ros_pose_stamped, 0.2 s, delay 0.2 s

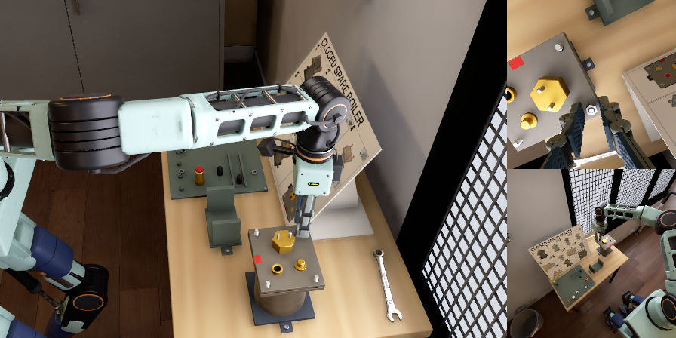R 637 -60 937, 0 -1 -100, 10 100 -1, 22. Base. Camera 458 -718 1735, 8 71 -70, 100 -7 5
pose: {position: {x: 0.6368, y: -0.0603, z: 0.9371}, orientation: {x: 0.049, y: 0.999, z: -0.004, w: 0.001}}
gripper: {position: 0.0222}
base: {forward: 0.0000, left: 0.0000, turn_left: 0.000}

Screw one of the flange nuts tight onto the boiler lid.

pose: {position: {x: 0.6368, y: -0.0602, z: 0.9370}, orientation: {x: 0.049, y: 0.999, z: -0.004, w: 0.001}}
gripper: {position: 0.0003}
